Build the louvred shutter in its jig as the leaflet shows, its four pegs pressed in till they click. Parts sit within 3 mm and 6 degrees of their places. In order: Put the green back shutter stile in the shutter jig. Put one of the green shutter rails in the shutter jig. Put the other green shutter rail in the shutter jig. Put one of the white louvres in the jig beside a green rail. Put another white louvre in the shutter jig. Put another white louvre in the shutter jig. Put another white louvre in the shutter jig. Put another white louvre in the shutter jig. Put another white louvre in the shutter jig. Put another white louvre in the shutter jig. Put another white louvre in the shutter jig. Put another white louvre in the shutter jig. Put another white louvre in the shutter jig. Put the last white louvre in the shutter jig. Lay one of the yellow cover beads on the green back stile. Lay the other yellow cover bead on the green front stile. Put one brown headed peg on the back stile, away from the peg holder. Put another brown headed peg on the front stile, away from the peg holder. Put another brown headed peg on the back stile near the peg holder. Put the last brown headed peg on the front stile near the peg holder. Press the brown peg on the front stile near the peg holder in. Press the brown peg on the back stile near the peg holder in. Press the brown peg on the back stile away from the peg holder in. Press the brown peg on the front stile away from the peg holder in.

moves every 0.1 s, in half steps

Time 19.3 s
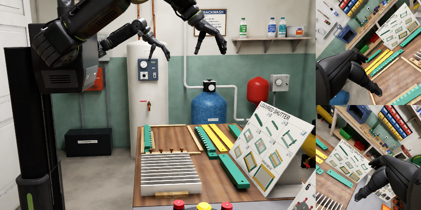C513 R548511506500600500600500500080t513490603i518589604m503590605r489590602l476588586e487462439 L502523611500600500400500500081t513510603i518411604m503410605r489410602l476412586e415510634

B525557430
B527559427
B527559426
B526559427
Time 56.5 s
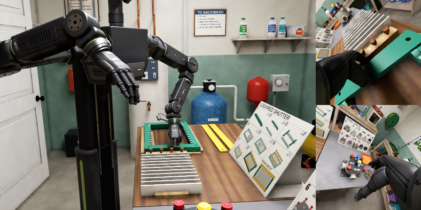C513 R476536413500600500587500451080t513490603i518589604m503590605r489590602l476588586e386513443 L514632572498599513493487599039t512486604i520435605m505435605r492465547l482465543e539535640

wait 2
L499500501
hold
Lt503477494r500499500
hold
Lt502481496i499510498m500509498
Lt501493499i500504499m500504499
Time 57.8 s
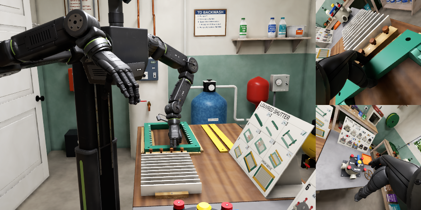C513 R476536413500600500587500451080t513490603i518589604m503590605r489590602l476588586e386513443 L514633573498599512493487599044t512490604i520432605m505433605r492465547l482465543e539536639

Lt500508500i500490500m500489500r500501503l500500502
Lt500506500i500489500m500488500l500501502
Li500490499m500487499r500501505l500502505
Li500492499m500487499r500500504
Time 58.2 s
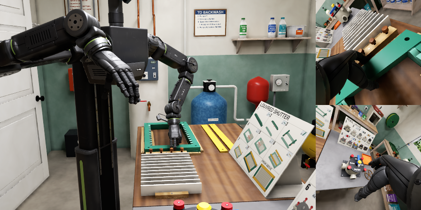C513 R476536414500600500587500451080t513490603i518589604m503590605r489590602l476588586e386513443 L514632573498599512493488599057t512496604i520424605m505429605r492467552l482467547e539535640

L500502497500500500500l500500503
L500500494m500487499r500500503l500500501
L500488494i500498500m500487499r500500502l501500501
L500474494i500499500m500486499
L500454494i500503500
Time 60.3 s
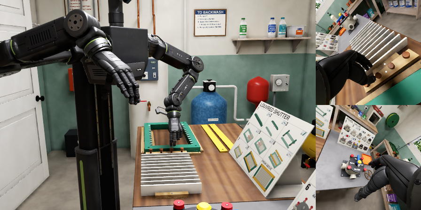C513 R476536413500600500587500451080t513490603i518589604m503590605r489590602l476588586e386513443 L513618552499600508493492599021t512478605i520444606m505444605r492466555l482467550e546535630

L491496364489500500500t500496500m500503500
L490496363487500498500t500499499i500503499m500501499e518544383
L490496363487500498500t501491497i500506498m500504498r500500499l500500499
L493496363487500498500t501500500i500501500m501500500r499500500l501500500
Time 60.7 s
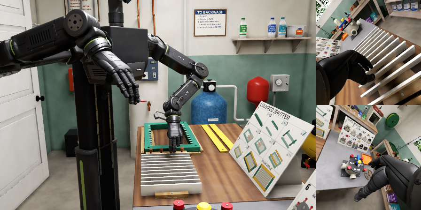C513 R476536413500600500587500451080t513490603i518589604m503590605r489590602l476588586e386513443 L512618529499600502493498600012t513473603i520449605m505447604r492466555l482467550e549543612

L493496363487500498500t501493498i500503499m500503499r500500499l500500499
L493498363487500498500t501488496i499506498m500506498r500500498l500500498e491528387
L491498364487500498500t502482494i499509497m499509497l500500498e486522388
L491496364487500498500t499506502i500496501m500497501r500500501l500500501e481518388
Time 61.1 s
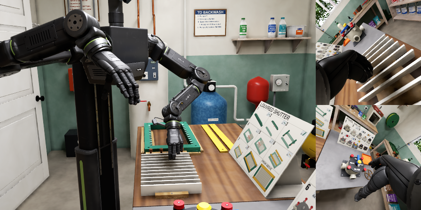C513 R476536413500600500587500451080t513490603i518589604m503590605r489590602l476588586e386513443 L511618506500600496493504600000t514462600i519454603m505454602r492466553l482467548e548547593

L493496365487500498500i501493502m500494503e475514391
L493496365487500498500t499512504
L494496370487500498500
L495496383489500497500
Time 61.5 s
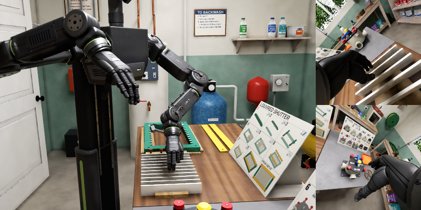C513 R476536413500600500587500451080t513490603i518589604m503590605r489590602l476588586e386513443 L510618484500599490493510599014t513474604i520447605m505447605r492466555l482467550e544549575

L496496404490500498500
L497498433
L499498465
hold
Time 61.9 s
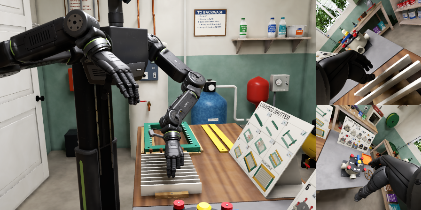C513 R476536413500600500587500451080t513490603i518589604m503590605r489590602l476588586e386513443 L509617472500599487493513599015t513474604i520447605m505447605r492466555l482467550e539550565

hold
hold
hold
L499522504
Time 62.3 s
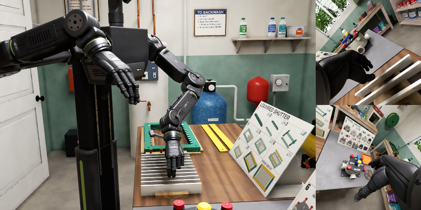C513 R476536413500600500587500451080t513490603i518589604m503590605r489590602l476588586e386513443 L509617472501599486493514599015t513475604i520447605m505447605r492466555l482467550e539550565

L497544503499500499500e480518494
L497560503
L499556504
L500540503
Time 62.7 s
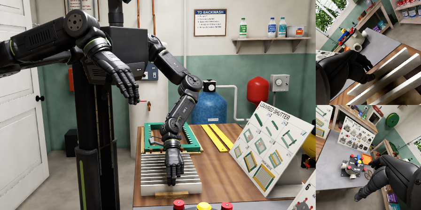C513 R476536413500600500587500451080t513490603i518589604m503590605r489590602l476588586e386513443 L509625472501599486493514599015t513474604i520447605m505447605r492466555l482467550e535554565

hold
hold
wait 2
Lt500497500i500502500m500503500
Lt500495500i500504500m500505500
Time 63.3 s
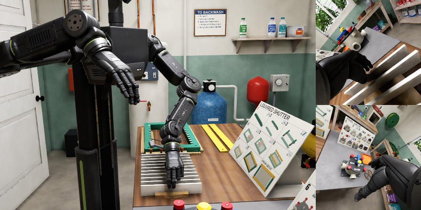C513 R476536413500600500587500451080t513490603i518589604m503590605r489590602l476588586e386513443 L509628472501599486493514599014t513474605i520448605m505447605r492466555l482467550e534555564

Lt500495500i500504500m500505500
Lt500495500i500505500m500505500
Lt500495500i500505500m500505500
Lt500497500i500505500m500506500
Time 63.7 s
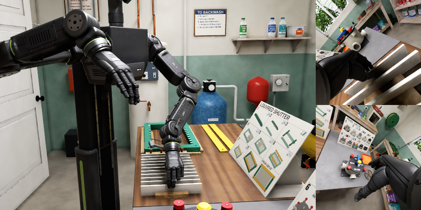C513 R476536413500600500587500451080t513490603i518589604m503590605r489590602l476588586e386513443 L509628472501599486493514599004t513469605i520453605m505453606r492466555l482467550e534555564

Lt500498499i500501500m500502499
Lt502482492i498507496m499508495r500500499l500500499
Lt504467482i496514493m499514491r500500497l501500498
Lt506460473i495519489m498519487
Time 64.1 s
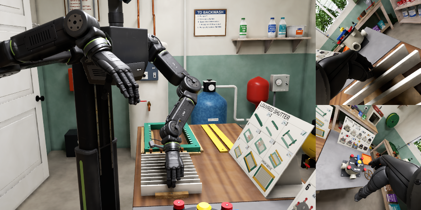C513 R476536413500600500587500451080t513490603i518589604m503590605r489590602l476588586e386513443 L509628472501599486493514599001t513467604i519454605m504454605r492466554l482467549e534555564

L500494503t507462475l501500498
L500476503t507463475i497520489r500500498l501500498
L499450504i496519490m498520487r500500498
L498418510503500500500r500500498l500500498
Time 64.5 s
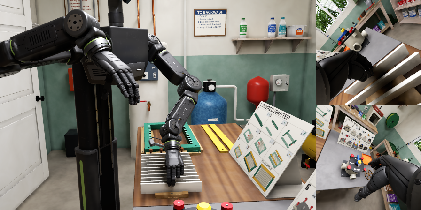C513 R476536413500600500587500451080t513490603i518589604m503590605r489590602l476588586e386513443 L509625472501599486493514599000t513466604i520454605m506454605r492467552l483467547e535554565

L500398523506500500500e552442508
L503416558516500502500r500500498l500500498e560436519
L507446593528500503500
L509480622537500503500
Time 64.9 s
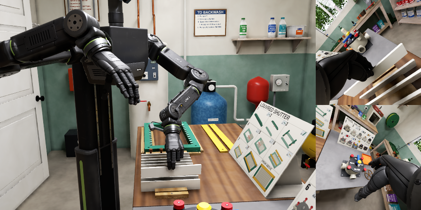C513 R476536413500600500587500451080t513490603i518589604m503590605r489590602l476588586e386513443 L509612479501600492493508599000t513466604i519454605m505454605r492467550l482467545e544545568

L509496636542500504500t505464476i496520489r500499498l500499499
L509502639542500504500
L509504642545502504500e535458547
L510506640545502504500e533458546
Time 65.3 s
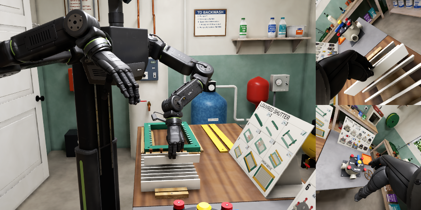C513 R476536413500600500587500451080t513490603i518589604m503590605r489590602l476588586e386513443 L511611501499599515493485599000t513466604i520454605m505454605r492466548l482466544e551539577

L510506640545500504500e529460544
L510508640544500502500r499499499l500499499e523468547
L509508642544500502500e519472548
L509508642544500502500e516474548
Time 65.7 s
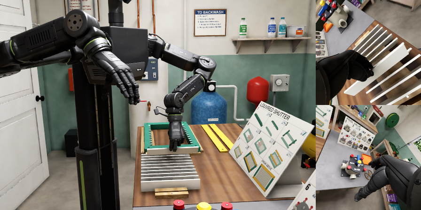C513 R476536413500600500587500451080t513490603i518589604m503590605r489590602l476588586e386513443 L513612524498593537494463592000t513466604i520454605m505454605r491465547l482465543e555533585

L509508642545500504500e513476548
L509508642544500505500e512478550
L507512640542500504500e508484551
L505522634532500502500e503492558
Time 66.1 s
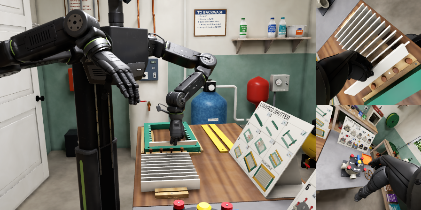C513 R476536413500600500587500451080t513490603i518589604m503590605r489590602l476588586e386513443 L514613547496581558495442581000t513466604i520454605m505454605r491465547l482465543e557530594

L502532626524500502500
L498536605
L496532582
L495522549503500500500
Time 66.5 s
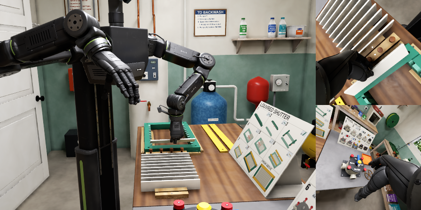C513 R476536413500600500587500451080t513490603i518589604m503590605r489590602l476588586e386513443 L515618565496575566495434575000t513466604i520454605m505454605r491465547l482465543e556530604

hold
hold
hold
hold
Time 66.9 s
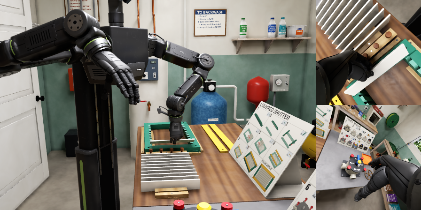C513 R476536413500600500587500451080t513490603i518589604m503590605r489590602l476588586e386513443 L514620568496575566495433574000t513466604i520454605m505454605r491465547l482465543e556531606

hold
L498504513494498503500e494504528
L497510523489494505500e485510559
L495512527487494507500e480514566
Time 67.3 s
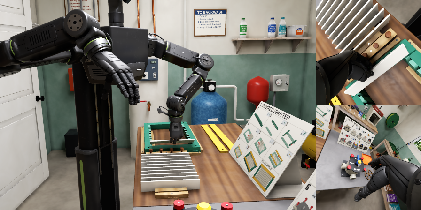C513 R476536413500600500587500451080t513490603i518589604m503590605r489590602l476588586e386513443 L514620569494576565495435576000t513466604i520454605m505454605r491465547l482465543e555532609

L497514525e481514555
L498512518496500504500e485512537
L501512513e488510525
L507508510
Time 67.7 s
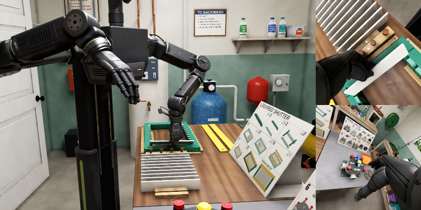C513 R476536413500600500587500451080t513490603i518589604m503590605r489590602l476588586e386513443 L514622572491578562496438578000t513466604i520454605m505454605r491465547l482465543e552534617

L508506509
L508504509500502497500
L503504509
L498506510500502494500t505464477m498520486r500499500
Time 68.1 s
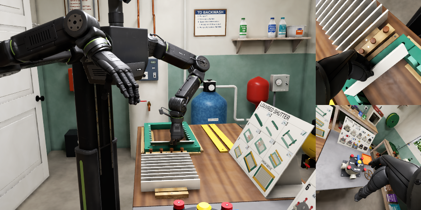C513 R476536413500600500587500451080t513490603i518589604m503590605r489590602l476588586e386513443 L515624573492578562496438578000t513466604i520454605m505454605r491465547l482465543e552534618

L498510510500502494500
L495514515500504494500
L494514520
L494512520500504497500
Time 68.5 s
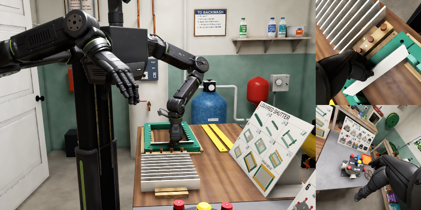C513 R476536413500600500587500451080t513490603i518589604m503590605r489590602l476588586e386513443 L514625575495578562496438578000t513466604i520454605m505454605r491464547l482465543e551535618

hold
hold
hold
hold
